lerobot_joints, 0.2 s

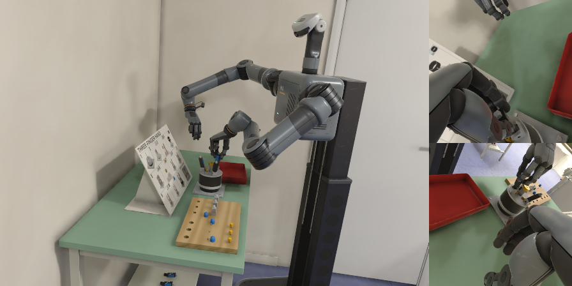R joints 57 93 -82 82 141 -76 -115, 428 -479 170, -1 0 -100, -18 98 0, 36, tips 17 20 123, 26 73 125, 6 73 124, -13 40 66. L joints 49 17 -84 115 16 -74 56, 352 -185 163, 4 2 -100, -63 78 -1, 12, tips 17 -31 124, 25 -60 125, 6 -60 124, -14 -43 56. Torso joints 760. Base. Camera 692 1313 679, -20 -94 -29, -98 18 8
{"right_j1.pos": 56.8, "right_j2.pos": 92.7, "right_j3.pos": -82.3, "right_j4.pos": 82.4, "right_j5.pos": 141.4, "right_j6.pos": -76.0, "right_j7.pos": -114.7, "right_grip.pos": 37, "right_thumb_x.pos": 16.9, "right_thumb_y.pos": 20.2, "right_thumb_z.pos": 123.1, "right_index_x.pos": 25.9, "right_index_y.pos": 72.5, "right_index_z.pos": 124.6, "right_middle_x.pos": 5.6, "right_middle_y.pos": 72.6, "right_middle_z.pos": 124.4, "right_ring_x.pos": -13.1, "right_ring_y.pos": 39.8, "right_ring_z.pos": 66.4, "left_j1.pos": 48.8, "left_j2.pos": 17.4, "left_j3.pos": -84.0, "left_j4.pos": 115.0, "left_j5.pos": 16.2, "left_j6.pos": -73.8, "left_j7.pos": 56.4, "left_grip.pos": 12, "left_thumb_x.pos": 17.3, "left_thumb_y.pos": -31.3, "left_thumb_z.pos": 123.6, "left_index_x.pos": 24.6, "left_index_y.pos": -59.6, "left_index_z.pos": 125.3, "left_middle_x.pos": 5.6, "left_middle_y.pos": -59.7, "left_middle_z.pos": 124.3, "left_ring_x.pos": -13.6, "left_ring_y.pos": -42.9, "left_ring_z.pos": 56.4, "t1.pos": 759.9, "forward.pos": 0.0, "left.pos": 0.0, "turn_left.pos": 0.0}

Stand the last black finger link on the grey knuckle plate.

{"right_j1.pos": 56.7, "right_j2.pos": 92.6, "right_j3.pos": -82.3, "right_j4.pos": 82.3, "right_j5.pos": 141.5, "right_j6.pos": -76.1, "right_j7.pos": -114.8, "right_grip.pos": 37, "right_thumb_x.pos": 17.0, "right_thumb_y.pos": 20.2, "right_thumb_z.pos": 123.1, "right_index_x.pos": 25.8, "right_index_y.pos": 72.5, "right_index_z.pos": 124.6, "right_middle_x.pos": 5.6, "right_middle_y.pos": 72.5, "right_middle_z.pos": 124.3, "right_ring_x.pos": -13.3, "right_ring_y.pos": 39.9, "right_ring_z.pos": 66.0, "left_j1.pos": 47.9, "left_j2.pos": 18.5, "left_j3.pos": -83.0, "left_j4.pos": 115.2, "left_j5.pos": 17.4, "left_j6.pos": -71.9, "left_j7.pos": 56.0, "left_grip.pos": 0, "left_thumb_x.pos": 19.8, "left_thumb_y.pos": -49.5, "left_thumb_z.pos": 117.4, "left_index_x.pos": 23.6, "left_index_y.pos": -47.4, "left_index_z.pos": 121.1, "left_middle_x.pos": 5.6, "left_middle_y.pos": -52.0, "left_middle_z.pos": 121.3, "left_ring_x.pos": -13.5, "left_ring_y.pos": -42.9, "left_ring_z.pos": 56.3, "t1.pos": 759.9, "forward.pos": 0.0, "left.pos": 0.0, "turn_left.pos": 0.0}
